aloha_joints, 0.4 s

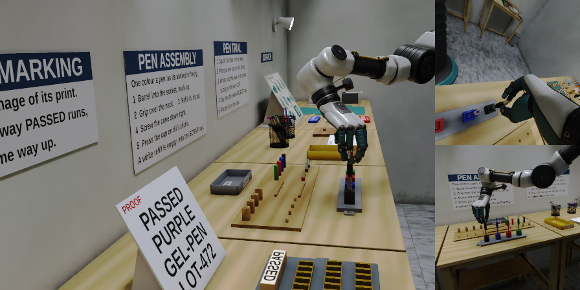R joints 44 17 55 50 -99 -85, 550 -280 130, 0 1 -100, 14 99 1, 14, tips 15 32 124, 23 62 125, 6 62 126, -10 40 66, -22 39 59. Torso joints 457. Base. Camera 1478 355 394, -62 -76 -20, -77 64 -5
[0.763, 0.294, 0.963, 0.873, -1.724, -1.491, 0.15, 0.015, 0.032, 0.124, 0.023, 0.062, 0.125, 0.006, 0.062, 0.126, -0.010, 0.040, 0.066, -0.022, 0.039, 0.059, 0.457, 0.000, 0.000, 0.000]

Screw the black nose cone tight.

[0.771, 0.294, 0.948, 0.869, -1.725, -1.495, 0.10, 0.015, 0.036, 0.124, 0.023, 0.057, 0.125, 0.006, 0.057, 0.126, -0.010, 0.041, 0.065, -0.021, 0.039, 0.060, 0.457, 0.000, 0.000, 0.000]
